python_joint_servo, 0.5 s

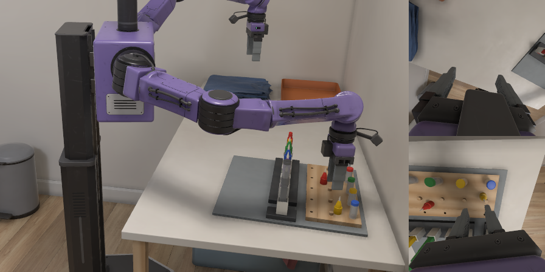R joints 80 50 100 63 48 109 -17, 611 -405 907, 0 0 -100, -9 -100 0, 36. L joints 143 43 47 97 -22 -103 70, 501 241 1102, 0 0 -100, 0 -100 0, 94. Torso joints 736. Base. Camera 115 -1522 1506, 11 92 -38, 99 -11 4
right.servo_j([1.405, 0.866, 1.745, 1.093, 0.844, 1.896, -0.305])
right.gripper.move(0.036)
left.servo_j([2.494, 0.753, 0.825, 1.691, -0.392, -1.802, 1.227])
left.gripper.move(0.094)
torso.move(0.736)
base.move(0.000, 0.000, 0.000)

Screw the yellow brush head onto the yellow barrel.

right.servo_j([1.387, 0.828, 1.733, 0.957, 0.878, 1.824, -0.489])
